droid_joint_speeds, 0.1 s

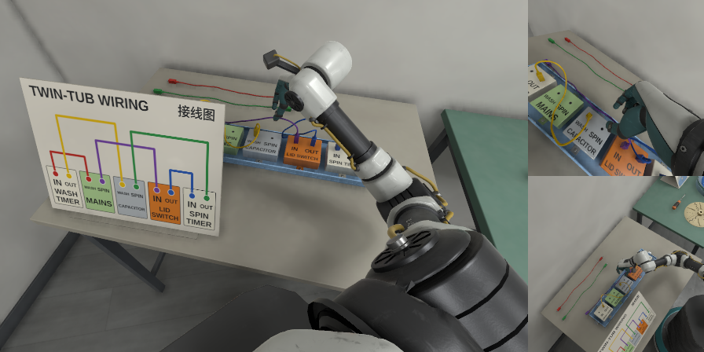R joints 18 47 118 36 -87 55, 507 -393 128, 16 26 -95, 86 -51 0, 16, tips 15 25 125, 15 69 125, 6 44 74, -10 40 66, -22 40 60. Torso joints 315. Base. Camera 82 -49 557, 48 -36 -80, -56 -83 3

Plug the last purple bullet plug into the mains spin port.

[-0.01, -0.24, -0.06, -0.21, 0.01, -0.12, 0.83, 0.000, 0.000, 0.000, 0.000, 0.000, 0.000, 0.000, 0.000, 0.000, 0.000, 0.000, 0.000, 0.000, 0.000, 0.000, 0.000, 0.000, 0.000, 0.00]
